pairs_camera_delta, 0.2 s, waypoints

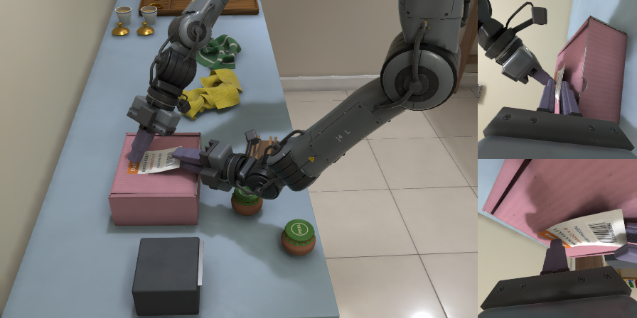R -222 -6 1032, -44 87 20, 85 48 -22, 0. L -123 -2 1022, -86 -18 47, 18 76 62, 14. Base. Camera 754, 1 -77 -63

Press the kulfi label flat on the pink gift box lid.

R: position x=+1 y=+3 z=+2 rotation rx=+0.1 ry=+0.1 rz=-0.1 grip=+1 | L: position x=+11 y=+2 z=-7 rotation rx=-0.1 ry=+0.1 rz=+0.0 | base forward=+0 left=+0 turn_left=+0.0
